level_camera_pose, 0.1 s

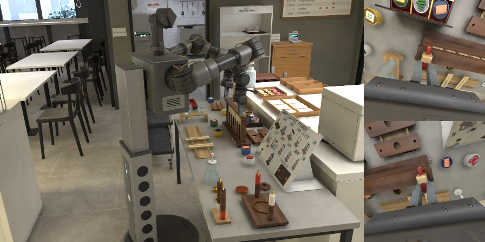R 319 644 1840, 0 100 0, 12 0 -99, 13. L 277 642 2188, -12 99 -1, 13 1 -99, 13. Base. Camera 855, -1 35 94, 100 3 0
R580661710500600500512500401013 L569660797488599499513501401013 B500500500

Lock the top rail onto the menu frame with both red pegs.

R580661710500600500512500401000 L570661797489599499513500401000
